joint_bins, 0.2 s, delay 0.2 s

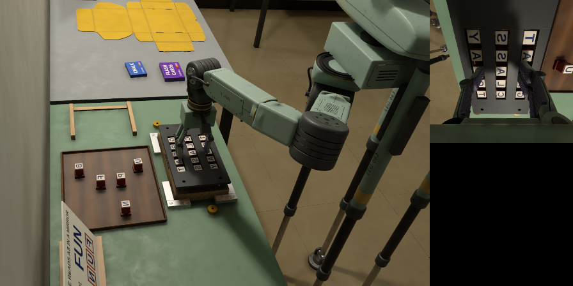R joints -59 107 87 133 76 81 -163, 570 -55 71, 0 0 -100, 100 0 0, 67. Torso joints 619. Base. Camera 881 838 879, -30 -71 -63, -95 28 14

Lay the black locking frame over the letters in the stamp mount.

128 128 128 128 128 128 128 175 128 128 128 128
